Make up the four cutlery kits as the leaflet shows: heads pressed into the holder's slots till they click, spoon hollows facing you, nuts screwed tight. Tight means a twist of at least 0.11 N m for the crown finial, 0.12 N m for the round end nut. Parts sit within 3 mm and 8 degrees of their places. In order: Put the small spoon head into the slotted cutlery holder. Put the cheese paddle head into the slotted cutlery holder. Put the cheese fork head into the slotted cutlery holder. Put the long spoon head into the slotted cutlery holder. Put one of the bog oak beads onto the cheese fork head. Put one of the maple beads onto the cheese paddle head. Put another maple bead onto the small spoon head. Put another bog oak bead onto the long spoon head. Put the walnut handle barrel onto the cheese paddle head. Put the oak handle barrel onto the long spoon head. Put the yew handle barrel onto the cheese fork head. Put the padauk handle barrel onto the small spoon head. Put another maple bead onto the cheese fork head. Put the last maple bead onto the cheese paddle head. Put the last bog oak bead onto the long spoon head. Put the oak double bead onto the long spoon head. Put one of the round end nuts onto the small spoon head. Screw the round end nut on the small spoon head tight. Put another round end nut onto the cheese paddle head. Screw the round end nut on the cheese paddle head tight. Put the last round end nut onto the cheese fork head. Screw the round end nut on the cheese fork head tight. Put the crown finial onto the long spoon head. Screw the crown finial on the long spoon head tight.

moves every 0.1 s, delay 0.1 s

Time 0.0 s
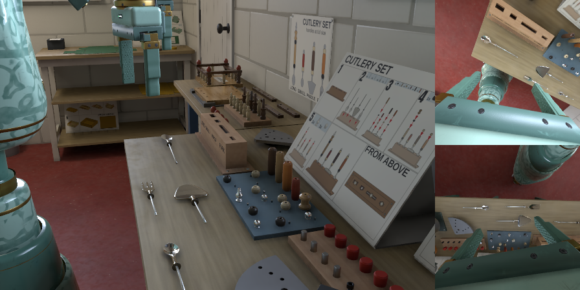C519 R465534431500600500452500588110e444443371 L462525511500600500548500412110e416462568

hold
B501504494
B502515480
R499499501 B505529463
B507539450
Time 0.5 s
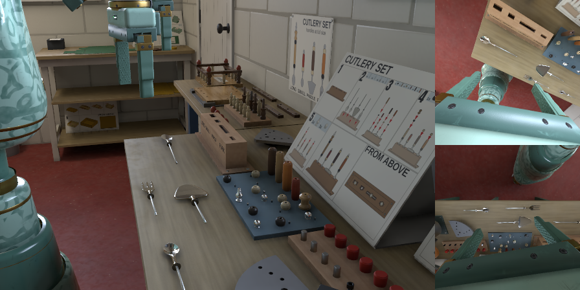C519 R462534430500600501456499590110e440443371 L462525511500600500544500410110e418462569

B509544442
B509544442
B507539449
B505529463
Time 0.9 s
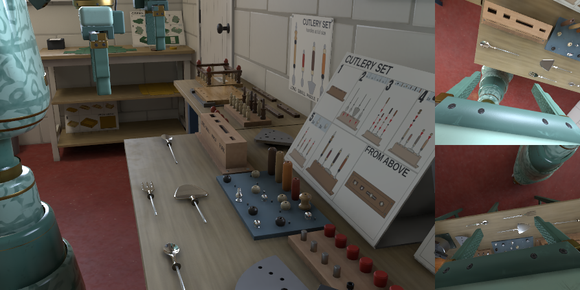C519 R447534434500600500472500596110e416443378 L461525514500600500528500404110e427462577

L499499499 B503516480
hold
hold
hold
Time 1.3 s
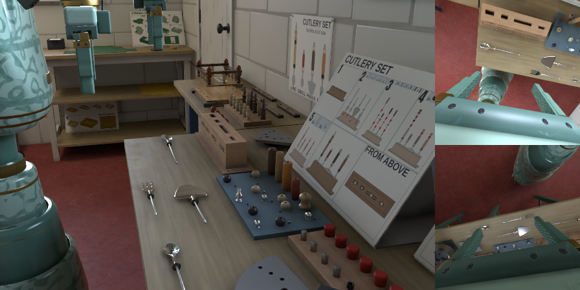C519 R443534435500600500477500597110e407443383 L460525514500600500523500403110e431462580

hold
hold
hold
hold
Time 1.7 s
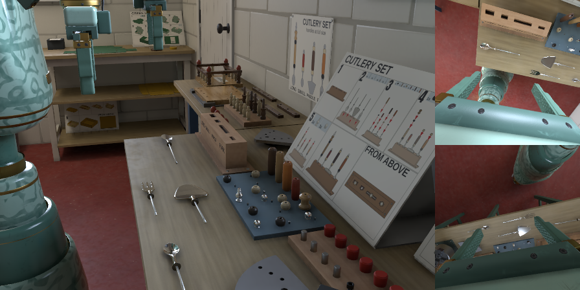C519 R443534435500600500477500597110e407443383 L460525514500600500523500403110e431462580

R500501500 L500501500
R500505501e502501502 L500505501e500500499
R500512500e504500507 L500513501e501504499
R501520500500500501500e508503510 L500520500e503510499
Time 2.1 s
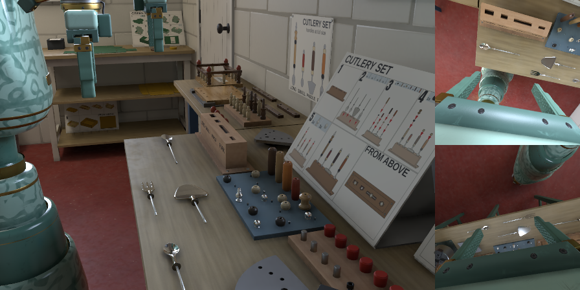C519 R443536435500600500477500597110e407443383 L460527514500600500523500403110e431462580

R502527500500500502500e511514507 L500524500e504514499
R502527500e510521503 L500524500e504516500
R502521501500500501500e507520501 L500518500e504514500
R501519501499500501500e506518502 L499516499e504513500
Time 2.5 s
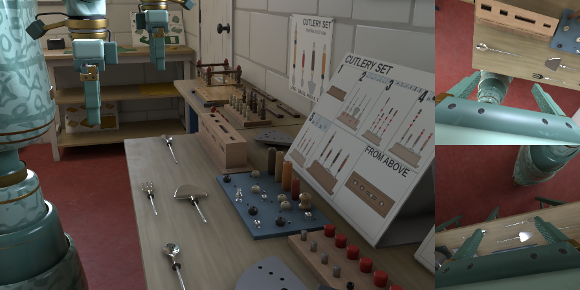C519 R444547435498600500477499597110e412449386 L461538514500600500523500403110e433468580

R501522500499500502500e507520502 L499519500e504516501
R502523500e507521502 L500519500e505517501
R502522501500500502500e507521502 L500518500e504516501
R501522501500500502500e507521502 L499518500e505515501
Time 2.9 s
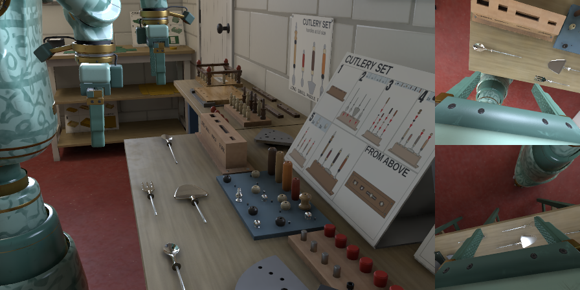C519 R445557435495600499477500597110e415458387 L461546514500600500523500403110e435475580

R500518501e504517503 L499515500e504513501
R500510500500500501500e501510502 L499507500e502506501
Re500504501
hold
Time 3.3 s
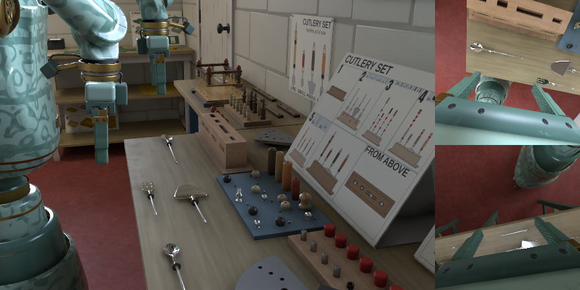C519 R445564435493600499477499597110e416465387 L461551514500600500523500403110e436480581

hold
hold
hold
hold
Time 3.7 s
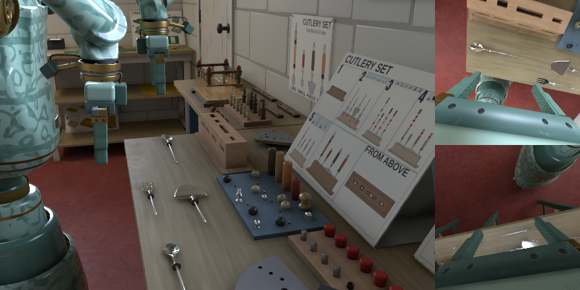C519 R445564435493600499477499597110e416465387 L461551514500600500523500403110e436479581

R499500502501501500500
R500500504502503501500
R500500506504506501500e499503499
R500500508506508502500e498501499
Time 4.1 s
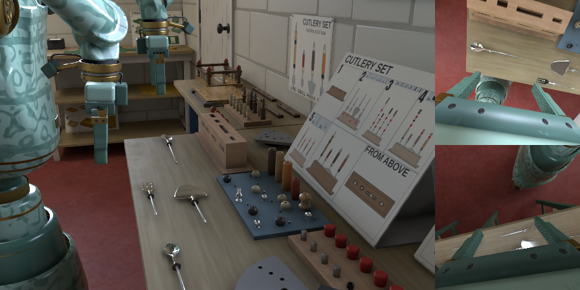C519 R445564436492600502480497598110e416466387 L460551514500600500523500403110e436479581

R501500511508510503500e498503498
R502499514510512503500e498505497
R504497517511514503500e497505496
R507496518513517503500e496507495
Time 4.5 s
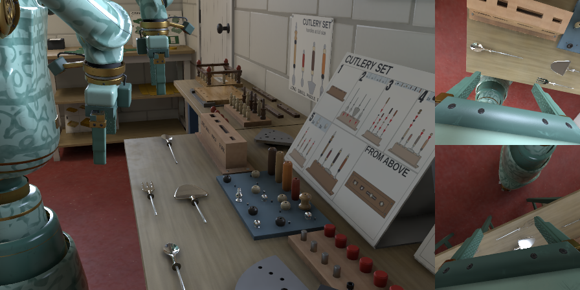C519 R446563442489598516497483599110e416467386 L461551514500600500523500403110e436480581

R511495520515520504500e496508495
R515492521516522504500e496508495
R519489521517524504500e496509495
R525487520519526505500e497512494
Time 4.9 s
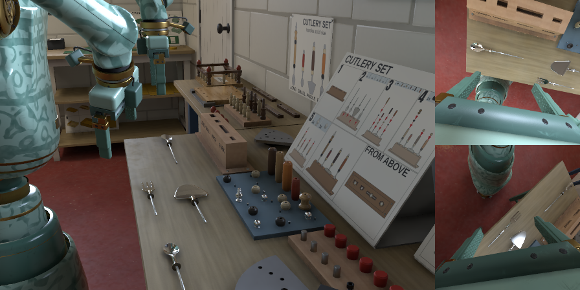C519 R451560451492591541529463588110e414470384 L461551514500600500523500403110e436480581

R531485518520528505500e497512494
R537483514521531505500e496513494
R542481508522533505500e495513494
R547480501522535506500e496514494
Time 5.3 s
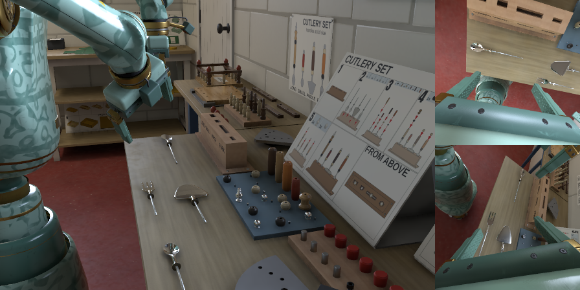C519 R466554458509574567566445552110e413475382 L461551514500600500523500403110e436480581

R551481493522537507500e496516494
R554483484522538508500e497516495
R556487475523540510500e498516495
R554491465523541511500e499516496
